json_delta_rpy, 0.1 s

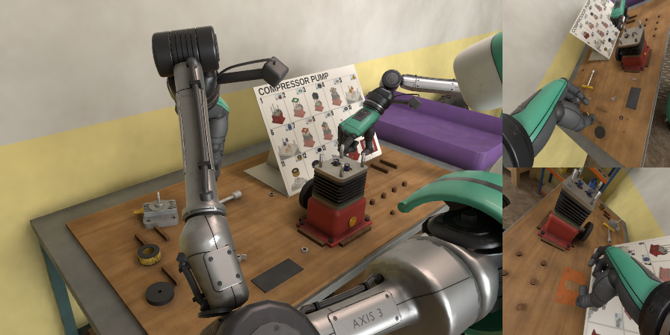R 519 -171 96, 0 2 -100, 15 99 2, 27, tips 16 18 107, 16 76 107, 6 44 74, -10 41 66, -22 39 60. L 414 346 287, 0 0 -100, -75 66 0, 11, tips 15 -28 124, 15 -65 125, 7 -43 74, -10 -40 66, -21 -39 59. Base. Camera -67 670 578, 69 -57 -46, -63 -77 1

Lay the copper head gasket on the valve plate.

{"right": {"position": {"x": 4.3, "y": 7.3, "z": -12.4}, "rotation": {"roll": 0.0, "pitch": -0.2, "yaw": 2.8}}, "left": {"position": {"x": -0.1, "y": 0.4, "z": 0.3}, "rotation": {"roll": 0.1, "pitch": -0.2, "yaw": 0.0}, "grip": 0.12}}
